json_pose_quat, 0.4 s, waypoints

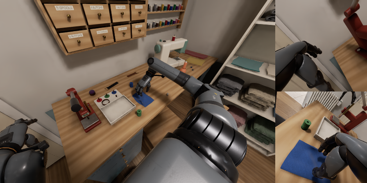R 466 -428 61, 0 0 -100, 8 100 0, 47, tips 17 15 123, 26 78 124, 6 79 124, -15 79 121. L 518 167 156, 43 0 -90, -90 1 -43, 96, tips 17 13 122, 29 -106 123, 6 -107 125, -18 -107 121. Base. Head -41 43. Camera 112 -55 554, 55 -48 -69, -66 -75 0
{"right": {"position": [0.466, -0.428, 0.061], "rotation": [0.002, 0.040, 0.999, 0.002], "gripper": 0.047, "thumb": [0.017, 0.015, 0.123], "index": [0.026, 0.078, 0.124], "middle": [0.006, 0.079, 0.124], "ring": [-0.015, 0.079, 0.121]}, "left": {"position": [0.518, 0.167, 0.156], "rotation": [0.155, -0.687, 0.692, -0.157], "gripper": 0.096, "thumb": [0.017, 0.013, 0.122], "index": [0.029, -0.106, 0.123], "middle": [0.006, -0.107, 0.125], "ring": [-0.018, -0.107, 0.121]}, "base": [0.000, 0.000, 0.000], "head": [-0.718, 0.756]}

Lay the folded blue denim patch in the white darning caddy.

{"right": {"position": [0.467, -0.419, 0.018], "rotation": [0.001, -0.010, 1.000, 0.002]}}
